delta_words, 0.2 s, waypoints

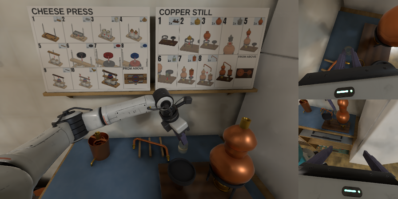R 405 257 -90, -6 73 68, 100 0 9, 128. L 150 433 465, 40 89 21, 44 1 -90, 21. Base. Head 37 26. Camera 1388, 0 44 90, 100 0 0

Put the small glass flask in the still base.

R right 1 near 1 tipaway 1 cw 1 L left 8 up 25 near 15 cw 8 close 21 B500500500
